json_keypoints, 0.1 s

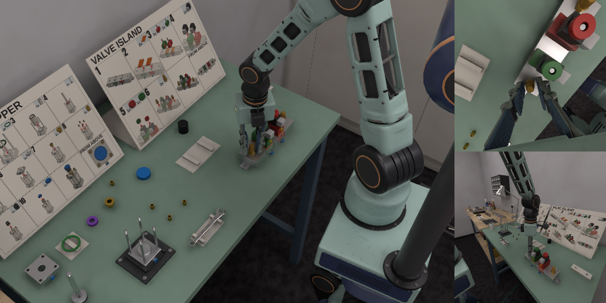R 387 -113 58, 0 0 -100, -78 -62 0, 26. Base. Camera 8 765 1115, 31 -59 -75, -89 -46 0
{"arm": {"points": [386.7, -112.7, 178.3, 405.4, -98.8, 58.3, 368.9, -127.6, 58.3]}, "base": [0.0, 0.0, 0.000]}

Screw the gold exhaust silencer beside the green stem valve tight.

{"arm": {"points": [386.3, -113.0, 178.2, 396.7, -92.2, 58.2, 377.1, -134.4, 58.2]}, "base": [-0.1, 0.0, 0.000]}
